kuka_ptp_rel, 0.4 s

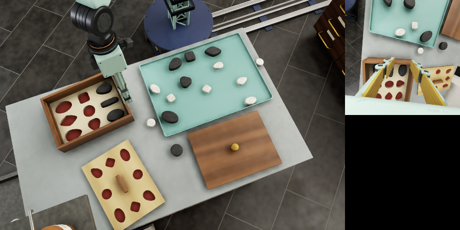R joints 39 42 99 18 30 32, 727 -502 118, 23 1 -97, 97 7 23, 62. Torso joints 155. Camera 1200 -471 1083, -31 10 -94, 35 94 -2

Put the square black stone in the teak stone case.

PTP_REL {A1 -5.17, A2 -3.13, A3 8.91, A4 -4.36, A5 -3.96, A6 9.66}
